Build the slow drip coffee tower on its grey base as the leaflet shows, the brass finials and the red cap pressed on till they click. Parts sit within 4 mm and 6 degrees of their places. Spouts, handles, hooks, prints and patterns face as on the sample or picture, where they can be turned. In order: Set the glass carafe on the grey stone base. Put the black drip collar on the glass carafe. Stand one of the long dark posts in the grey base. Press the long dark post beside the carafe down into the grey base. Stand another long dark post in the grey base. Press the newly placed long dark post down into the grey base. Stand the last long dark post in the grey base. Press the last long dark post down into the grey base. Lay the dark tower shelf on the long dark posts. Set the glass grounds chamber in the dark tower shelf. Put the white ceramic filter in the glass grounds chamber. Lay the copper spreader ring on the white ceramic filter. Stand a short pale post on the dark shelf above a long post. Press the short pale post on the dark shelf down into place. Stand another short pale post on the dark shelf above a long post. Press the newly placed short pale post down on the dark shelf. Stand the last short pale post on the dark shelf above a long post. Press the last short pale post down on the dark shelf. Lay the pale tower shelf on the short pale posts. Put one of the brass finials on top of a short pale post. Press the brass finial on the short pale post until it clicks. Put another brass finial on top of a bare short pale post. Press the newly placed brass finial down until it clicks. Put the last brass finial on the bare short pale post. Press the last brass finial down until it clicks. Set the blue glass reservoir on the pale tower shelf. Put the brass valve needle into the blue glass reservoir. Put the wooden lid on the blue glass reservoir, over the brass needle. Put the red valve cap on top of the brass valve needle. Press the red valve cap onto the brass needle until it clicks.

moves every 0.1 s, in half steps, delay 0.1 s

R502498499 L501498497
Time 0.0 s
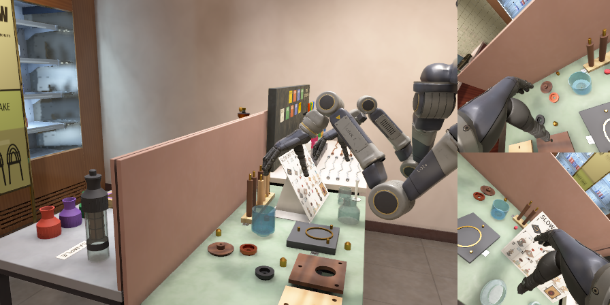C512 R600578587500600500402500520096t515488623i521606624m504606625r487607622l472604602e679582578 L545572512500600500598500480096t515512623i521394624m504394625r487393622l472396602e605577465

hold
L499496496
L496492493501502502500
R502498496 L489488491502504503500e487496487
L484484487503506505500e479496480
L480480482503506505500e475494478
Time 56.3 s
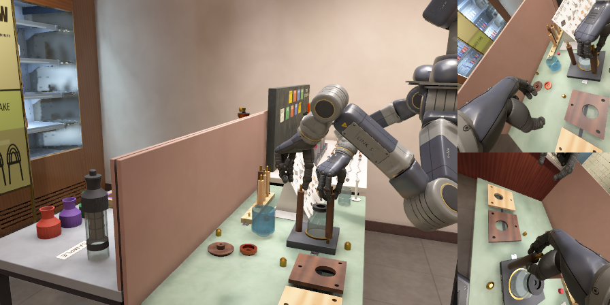C512 R584596522499600500414499449016t515531624i524561625m506563625r490543556l478542551e624560612 L544567470500600500548500412050t515486625i523420626m506420625r490460566l479461560e608565424

R501508501t501511497
R501508501
R503508500t501510497
R503508500t501509498i499496499
R504508502t501508498
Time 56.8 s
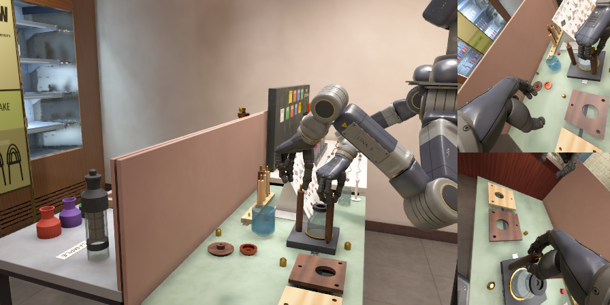C512 R583598522499600499414498449016t515531624i524561625m506563625r490543556l478542551e624561612 L544567470500600500548500412050t515486625i523420626m506420625r490460566l479461560e608565424

Rt501509497i499495498
Rt501511497
R501502501
Rt502514496i499494498m500493497
Rt502516495i499493498m500492497
Rt501512497i499495499m500494498
Rt500504499i500498499m500498499
R504496502t500499500i500501500m500501500
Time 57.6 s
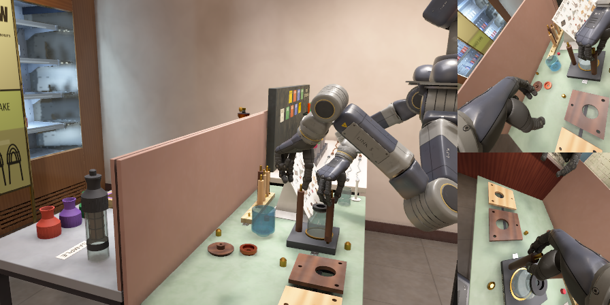C512 R583598522499600499414499449016t515531624i524561625m506562625r490543556l478542551e625561612 L544567470500600500548500412050t515486625i523420626m506420625r490460566l479461560e608565424

R504476502t500498500i500502500m500502500e489484503
R500454500t500497500i500503500m500503500e480474500
R493436496t500496500i500504500m500504500e472468494
R486434491t500488500i500513500m500512500r500498503l501498502e468464487
R475458485t500487500i500515500m500514500r500499503l501497503
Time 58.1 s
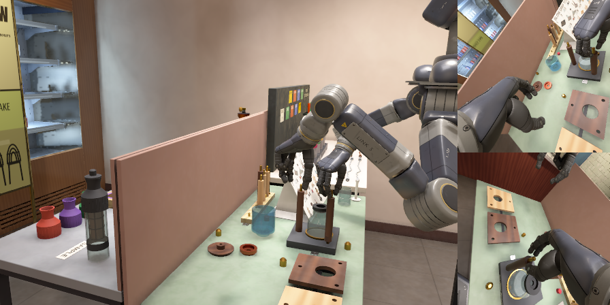C512 R582588521499600499414499449025t515526624i524565625m507567625r490543556l478542551e619554610 L544567470500600500548500412050t515486625i523420626m506420625r490460566l479461560e608565424

R468486481500500497500r500498507l500499504
R476502487r500500504l500499503
R490506496r500499503
R500506500r500500502l500500502
R501506501r500500502
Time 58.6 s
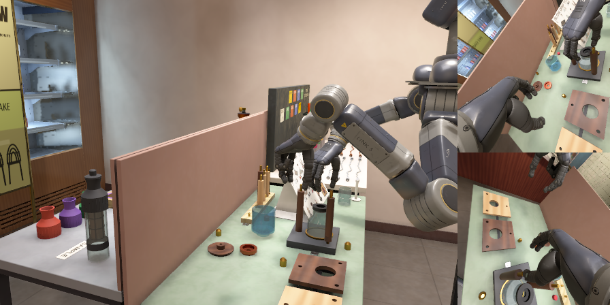C512 R576585518500600500414500449050t515514624i524579625m507580625r490541562l478539556e616553607 L544567470500600500548500412050t515486625i523420626m506420625r490460566l479461560e608565424

R501508501r500500502l501500502
R503512500r500500502l501499502
R504518502l501500502
R504524502r500499501
R503528503
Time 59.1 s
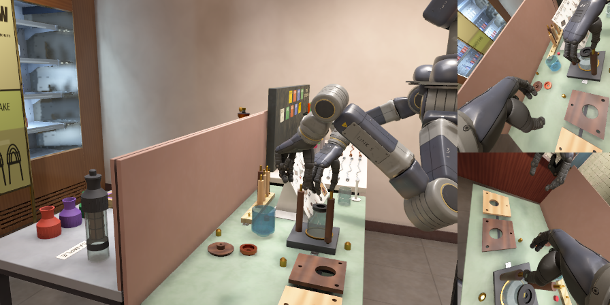C512 R576589518500600500414500449051t515514624i524579625m507580625r490541566l479539559e617554607 L544567470500600500548500412050t515486625i523420626m506420625r490460566l479461560e608565424

R501528501t501500501
R503528503
hold
hold
R504512504500500503500t501502501i500499501m500499500
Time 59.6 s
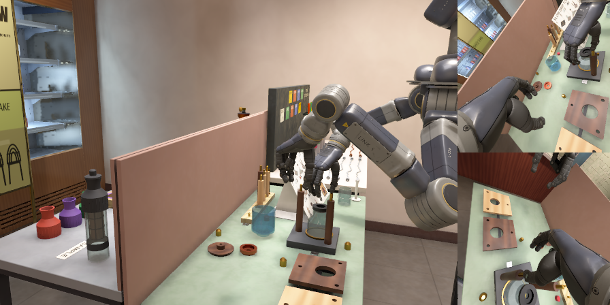C512 R576589517501600500414501449052t514513624i524579625m507580625r490540566l479539559e617554606 L545567470500600500548500412050t515486625i523420626m506420625r490460566l479461560e608565424

R503494506t502509500i499496500m500496499r500500499l500500499e498494507
R501470507t501516498i499492499m500492498r500500497l500500497e494482508
R495446515t500499500i500500499m500499500r500500501l500500501
R478452541i501503500m500502501
R457470566499502501500r500500502l500500502
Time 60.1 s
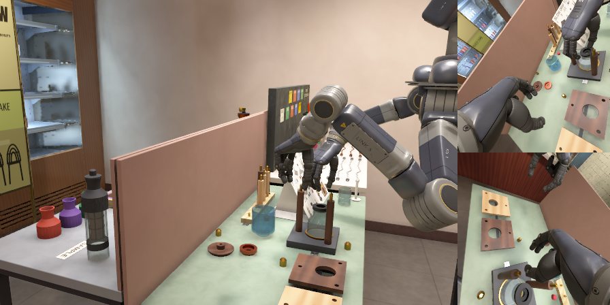C512 R574582520500600500414500449039t515522624i523575625m507575624r490540565l479539558e616550609 L544567470500600500548500412050t515486625i523420626m506420625r490460566l479461560e608565424

R446486582
R441496586500502500500t500499500e529492545
R441500586500504500500e526490539
R444498586
R444498586501502501500
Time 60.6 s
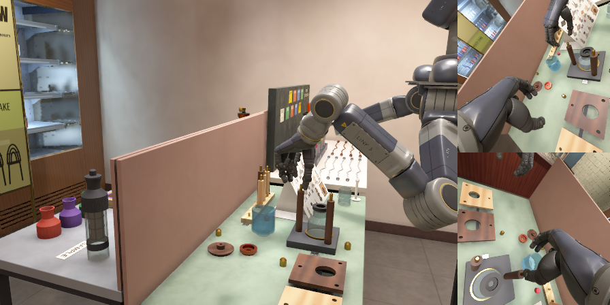C512 R558579543500600500413500451048t515515624i524578625m507578625r490540566l479539560e623548621 L544567470500600500548500412050t515486625i523420626m506420625r490460566l479461560e608565424

R444498586501504501500
R444500586
R444500586499502501500e505486514
R447500589500502500500
R451500591500504500500
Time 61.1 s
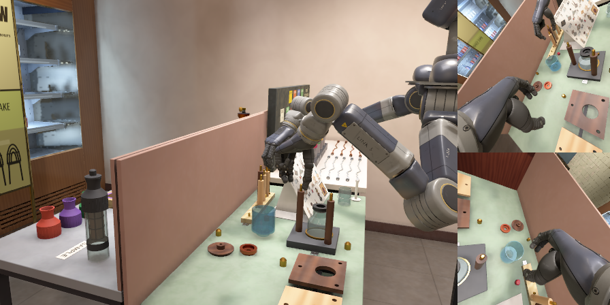C512 R542579567500600500412500453048t515515624i524578625m507578625r490540566l479539560e626546625 L544567470500600500548500412050t515486625i523420626m506420625r490460566l479461560e608566424

R460502594
R471506600501502501500
R484510601501504501500
R495512602e518498516
R506512599e522496520
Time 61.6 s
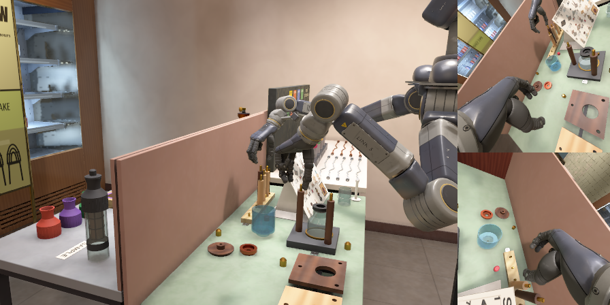C512 R533581595500600500410500456048t515515624i524578625m507578625r490540566l479539560e629545628 L544567470500600500548500412050t515486625i523420626m506420625r490460566l479461560e608565424

R513512592501502501500
R514516575500504500500
R513518557
R509520533
R504518513
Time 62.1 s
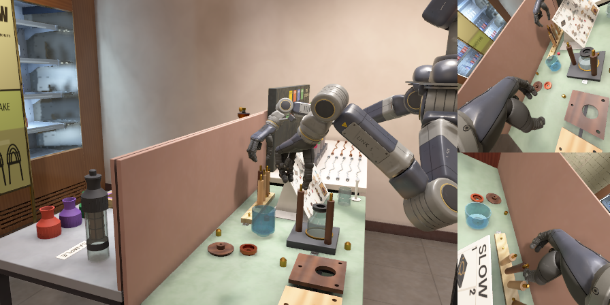C512 R535586616500600500409500458048t515515624i524578625m507578625r490540566l479539560e634547631 L544567470500600500548500412050t515486625i523420626m506420625r490460566l479461560e608566424

R503510503
hold
hold
hold
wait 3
R500510500t500505500i500495500m500495500
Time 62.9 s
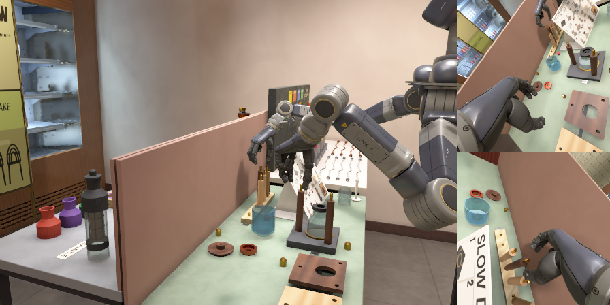C512 R535588617500600500409500458048t515515624i524578625m507578625r490540566l479539560e634548631 L544567470500600500548500412050t515486625i523420626m506420625r490460566l479461560e608566424

R499522501
R501534501t500505500m500495500
R503540500t500505500i500496500m500495500
R503540500t500500499i499500500m500499500
R503538500t501510498i499495499m500495498r500501499l500500499
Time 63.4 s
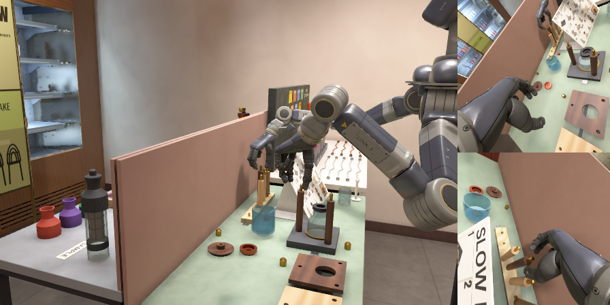C512 R535597617500600500409500458034t515522624i524572625m506571625r490540566l479539560e635552629 L544567470500600500548500412050t515486625i523420626m506420625r490460566l479461560e608566424

R503528500t500502500i500498500m500499500r500501500l501500500e502508496
R503518500t501508499i500496500m500495499r500500499l500500499e501502499
R503508503t501516496i499492499m499491498r500500497l500500498
Rt500498501i500500501m500501501r500499500l500500501
Rr500500501l500500501
